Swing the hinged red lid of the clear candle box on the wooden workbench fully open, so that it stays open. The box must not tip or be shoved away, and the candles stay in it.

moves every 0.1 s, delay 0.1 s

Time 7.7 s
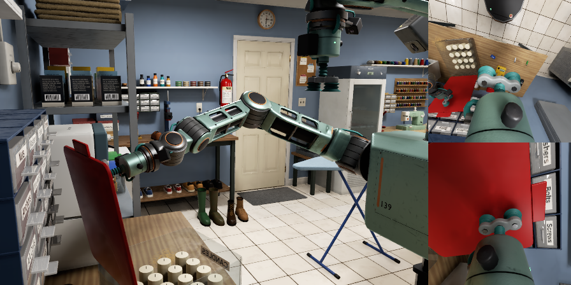C510 R441553425425521437484402487040e532525513 L550508404501600500536499407040e622479382

R534493528
R529495523500500500500
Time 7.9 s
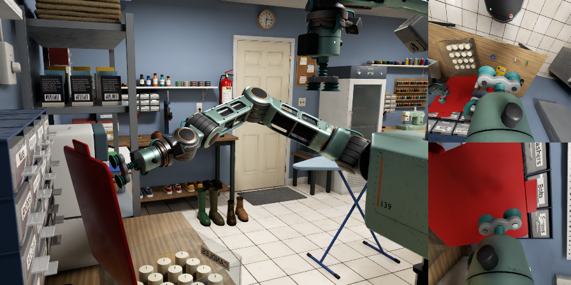C510 R451551433425521437484402487040e536520527 L551508404501600499536499407040e622479382

R517497512
hold
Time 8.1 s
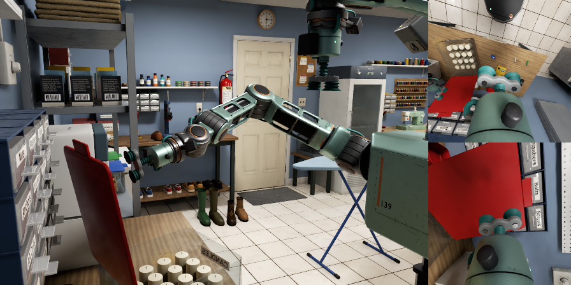C510 R455550436425520437484402487040e537519530 L551508404501600499536499407040e622479382

R500500500
hold
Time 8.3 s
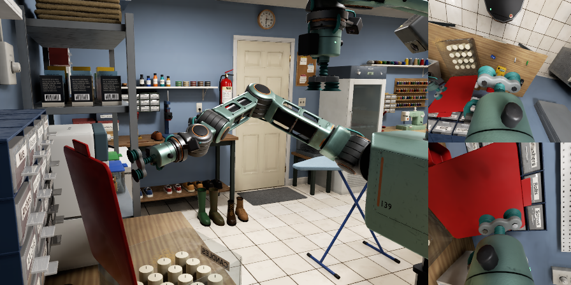C510 R455551436425521437484402487040e538519531 L551508404501600500536499407040e622479382

hold
hold
